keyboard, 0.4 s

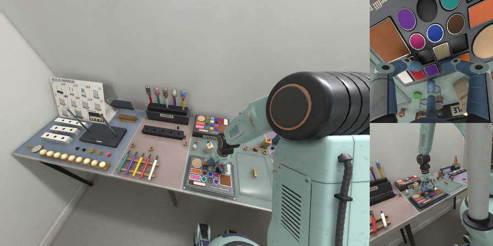R 184 692 289, 0 100 0, -44 0 90, 41, tips 0 -29 133, 25 14 132, -25 14 132. Base. Camera 713, 0 75 66, 100 0 0

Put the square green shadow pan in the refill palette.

> d39 r37 s11 e3
